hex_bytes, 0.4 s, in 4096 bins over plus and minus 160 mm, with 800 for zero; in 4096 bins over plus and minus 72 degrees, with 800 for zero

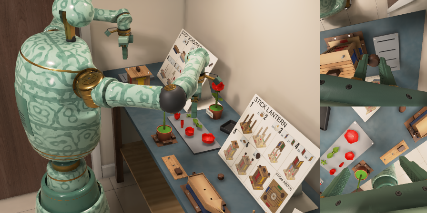R 140 909 1517, 0 100 0, -11 0 -99, 110. L -179 969 2139, 1 100 2, 6 -2 100, 24. Base. Camera 1143, 0 51 86, 100 0 0

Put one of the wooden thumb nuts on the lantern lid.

8008008008008008000007134D175580B8125C1FFF800800800
